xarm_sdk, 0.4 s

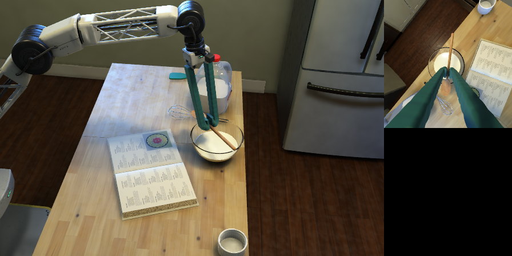R 1090 128 146, 19 -1 -98, -80 -57 -15, 8. Camera 1120 -1105 1128, -6 77 -64, 99 10 3
arm.set_servo_cartesian([1090.4, 127.7, 145.8, -171.2, -7.0, -55.6])
arm.set_gripper_position(35)

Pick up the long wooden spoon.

arm.set_servo_cartesian([1091.8, 126.8, 145.6, -170.9, -7.1, -55.4])
arm.set_gripper_position(2)
